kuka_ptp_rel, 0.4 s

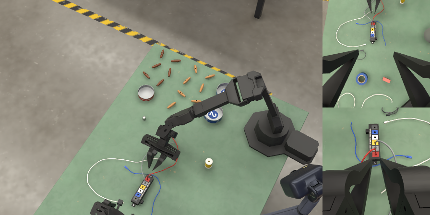R joints 43 21 101 48 39 93, 367 -59 66, 0 63 -77, 100 7 6, 14. L joints 36 -10 107 26 62 122, 319 186 226, 7 -52 -85, -100 -8 -4, 66. Camera -81 549 1842, 28 -41 -87, -84 -55 0

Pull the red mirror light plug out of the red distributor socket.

R: PTP_REL {A1 0.16, A2 1.24, A3 -0.94, A4 0.52, A5 0.27, A6 -0.80}
